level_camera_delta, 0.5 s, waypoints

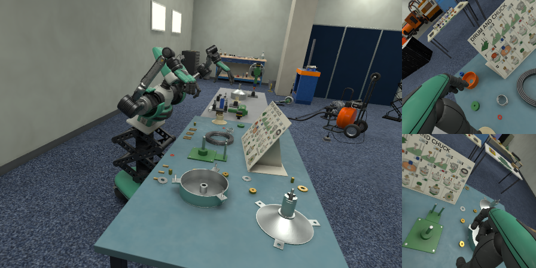R -40 269 1147, 2 100 3, 91 -1 -42, 37, tips 16 10 119, 15 80 112, 6 44 75, -10 40 66, -21 39 60. L 172 260 1631, 0 100 0, -96 0 30, 96, tips 15 12 123, 21 -106 124, 4 -106 125, -13 -107 122, -28 -104 102. Base. Camera 598, 3 37 93, 100 -8 0

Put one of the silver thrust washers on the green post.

R527577410507535494488t500512489i501492495m500500498r500500498l500500498 L500499501
